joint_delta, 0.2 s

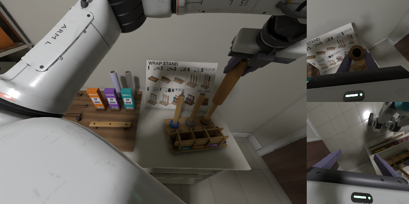R joints -1 116 21 111 -58 97 -152, 340 -390 311, 0 0 -100, 0 100 0, 128. L joints 120 3 -99 77 -99 84 84, 597 -10 339, 63 11 -77, 18 -98 0, 43. Torso joints 354. Base. Head 34 45. Camera 138 45 526, 59 39 -71, 56 -83 0

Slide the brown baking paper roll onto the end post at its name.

L477504483526478483530498 B500500500
